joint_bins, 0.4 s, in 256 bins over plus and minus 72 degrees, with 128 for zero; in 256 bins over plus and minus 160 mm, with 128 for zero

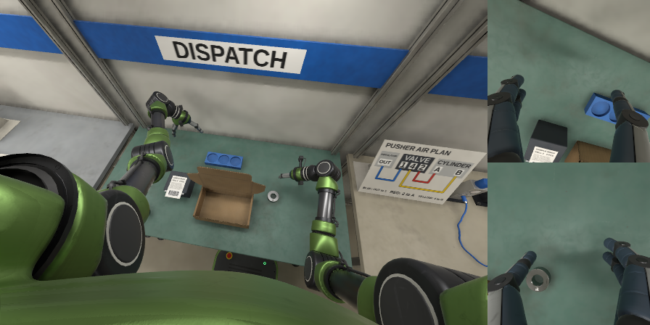R joints 4 1 96 46 -90 72, 532 -154 953, 32 10 -94, 18 -98 -4, 103, tips 0 -60 147, 12 60 148, -12 60 148. L joints 27 44 42 40 -90 78, 676 440 1001, 6 2 -100, 30 -95 0, 126, tips 0 75 145, 12 -74 147, -12 -74 147. Torso joints 789. Base. Camera 100 14 1779, 49 9 -87, 19 -98 0

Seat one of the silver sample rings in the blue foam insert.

119 114 138 126 119 87 157 128 136 129 128 121 129 128 121 129 128 128 128 128 128 128 255 128 128 128 128 128 128 128 128 128 128 128 128 128
